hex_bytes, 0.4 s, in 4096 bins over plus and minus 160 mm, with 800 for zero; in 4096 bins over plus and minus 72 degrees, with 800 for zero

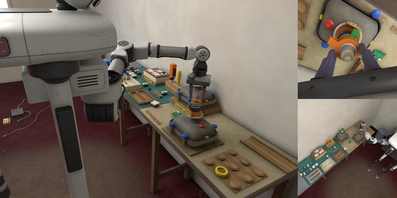R 251 446 974, 0 100 -1, -93 1 38, 49. Base. Camera 1470, 1 43 90, 100 -2 0

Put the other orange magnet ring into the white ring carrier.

8028018858008007BB6AC800800800
